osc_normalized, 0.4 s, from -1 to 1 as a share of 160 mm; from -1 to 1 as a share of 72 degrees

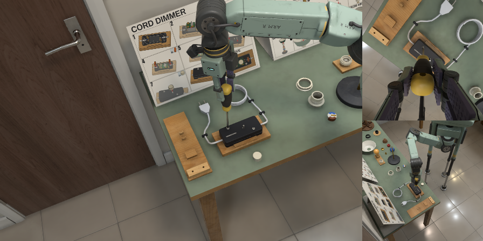R 677 -205 238, -7 2 -100, -9 -100 -1, 31. Base. Camera 437 365 966, 35 -48 -80, -91 -40 -15

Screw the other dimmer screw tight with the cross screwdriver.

[-0.013, -0.020, -0.001, -0.004, 0.002, -0.667, 1.00, 0.000, 0.000, 0.000]
